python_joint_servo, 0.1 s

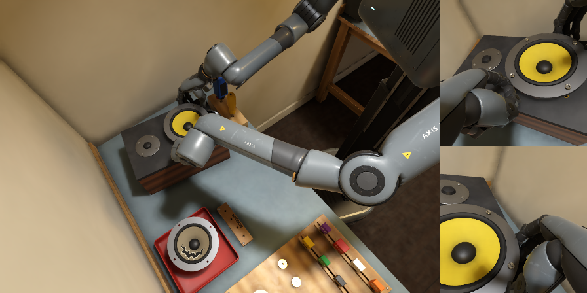R joints 11 19 -28 94 -6 -71 75, 594 -189 171, 9 21 -97, 81 -58 -5, 42, tips 10 20 123, 27 83 125, 6 74 124, -15 72 121. L joints 49 23 -54 69 64 -57 14, 619 -1 181, -34 -13 -93, -79 57 21, 0, tips 35 -77 95, 30 -110 120, 6 -40 64, -13 -38 59. Torso joints 861. Base. Camera 583 409 928, -5 -48 -87, -97 25 -9
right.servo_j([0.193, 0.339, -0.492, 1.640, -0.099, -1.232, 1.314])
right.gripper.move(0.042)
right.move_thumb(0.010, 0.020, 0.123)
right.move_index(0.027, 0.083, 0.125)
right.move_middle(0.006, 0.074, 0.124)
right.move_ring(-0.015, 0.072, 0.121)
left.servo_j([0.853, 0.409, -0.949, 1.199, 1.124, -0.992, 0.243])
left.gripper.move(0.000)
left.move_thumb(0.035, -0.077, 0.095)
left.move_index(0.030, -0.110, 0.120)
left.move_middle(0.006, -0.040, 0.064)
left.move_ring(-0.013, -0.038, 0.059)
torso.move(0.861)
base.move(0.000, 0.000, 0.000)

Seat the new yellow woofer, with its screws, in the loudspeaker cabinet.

right.servo_j([0.209, 0.326, -0.500, 1.625, -0.080, -1.230, 1.306])
right.gripper.move(0.027)
right.move_thumb(0.017, 0.024, 0.123)
right.move_index(0.026, 0.076, 0.125)
right.move_middle(0.006, 0.075, 0.125)
left.servo_j([0.877, 0.389, -0.959, 1.186, 1.149, -1.017, 0.207])
left.move_thumb(0.035, -0.078, 0.094)
left.move_index(0.031, -0.116, 0.118)
